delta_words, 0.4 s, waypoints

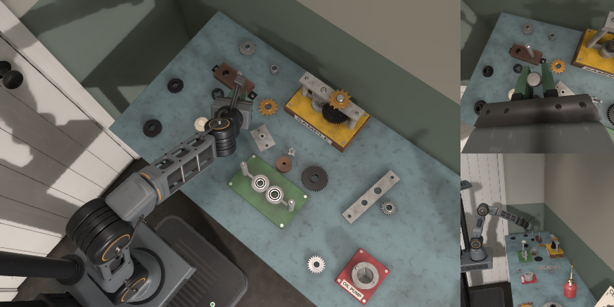R -83 1069 479, 18 60 78, 98 -1 -21, 19. Base. Camera 1251, -9 95 29, 100 10 0

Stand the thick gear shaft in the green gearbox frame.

R right 49 down 10 near 147 cw 5 close 19 B500500500
